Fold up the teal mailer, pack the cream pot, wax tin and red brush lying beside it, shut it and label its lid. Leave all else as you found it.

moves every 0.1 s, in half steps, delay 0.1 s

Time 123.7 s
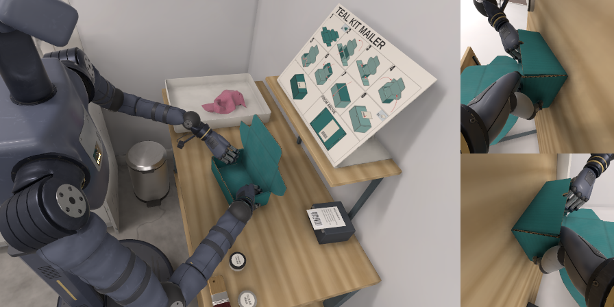C547 R542723399566571524463503593003t509536622i517554622m505555625r488555621l472555609e479681300 L519719449567570524459508591004t515460621i521442622m504441624r487438622l473437609e403678477

Li499515495l500505500
Li499515494m501515494l500503499
Lt507465480l501503499
L504504500t506467482i499512495m502513494r500505498
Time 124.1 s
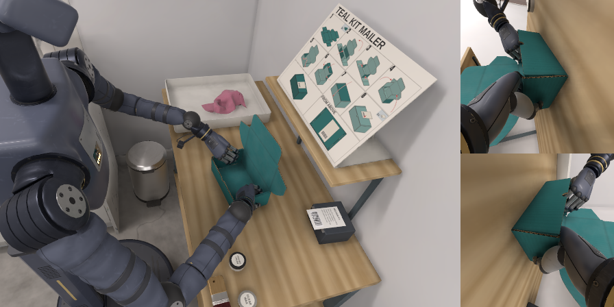C547 R542723399566571524463503593003t509536622i517554622m505555625r488555621l472555609e479681300 L519719448567570524459508591003t515461622i521443623m504442625r488441621l472439609e403678477

L504518498500500500500t505473487i500509497m501511495r500504498l501501500
L505534497501500502500t504477490i500507498r500504499
L505548497504500503500t504479491i500505498m500509496r501503499
L504560498t504481492i500506497m500507497l500501500
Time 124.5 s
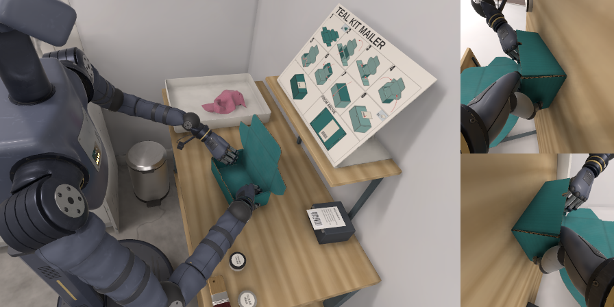C547 R542723399566571524463503593003t509536622i517554623m505555625r488555621l472555609e479681301 L519721448568569525459507591004t512462622i521443623m504442625r487441621l473439609e403678477

L504552500501500506500t506482493i500505498
Lt506483494m501506498
Li500504499r500502499l500501500
L503546501504500503500t507484494
